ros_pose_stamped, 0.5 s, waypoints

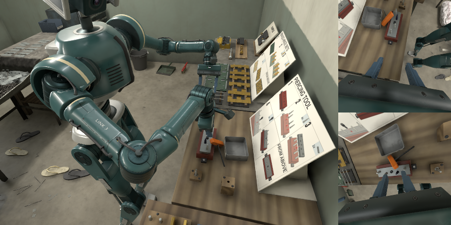R 465 -18 964, 15 29 -95, 0 -96 -29, 36. L 419 259 970, 1 -57 -82, -100 -1 -1, 62. Base. Camera 498 -650 1548, -23 75 -62, 97 25 -6
right_pose: {position: {x: 0.4648, y: -0.0175, z: 0.9644}, orientation: {x: -0.986, y: 0.009, z: -0.074, w: 0.146}}
right_gripper: {position: 0.0360}
left_pose: {position: {x: 0.4195, y: 0.2593, z: 0.9701}, orientation: {x: 0.678, y: -0.671, z: 0.217, w: 0.208}}
left_gripper: {position: 0.0619}
base: {forward: 0.0000, left: 0.0000, turn_left: 0.000}

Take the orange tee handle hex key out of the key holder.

right_pose: {position: {x: 0.4698, y: -0.0085, z: 0.9153}, orientation: {x: -0.958, y: -0.170, z: -0.139, w: 0.186}}
